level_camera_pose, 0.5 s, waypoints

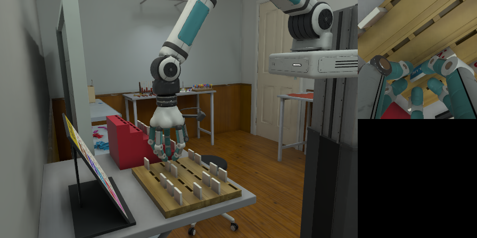R -39 274 757, 0 100 0, -91 0 -43, 30, tips 0 -23 146, 22 -7 147, 13 19 147, -14 18 147, -22 -7 147. Camera 324, -1 22 98, 100 3 0
R490569439500600500409500457030t500500500i500500500m500500500r500500500l500500500

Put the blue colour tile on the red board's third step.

R490572439500600500410500457029m499499500r500501500
